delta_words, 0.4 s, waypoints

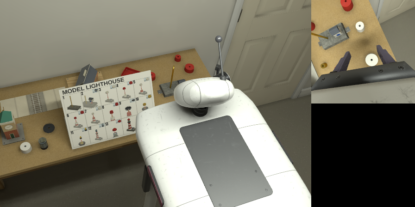R 371 1437 1196, -6 88 47, 99 0 12, 78. Base. Camera 1548, 6 79 61, 100 -7 0

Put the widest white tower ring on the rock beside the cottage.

R right 8 down 5 near 14 tipaway 3 ccw 7 tipleft 1 B500500500
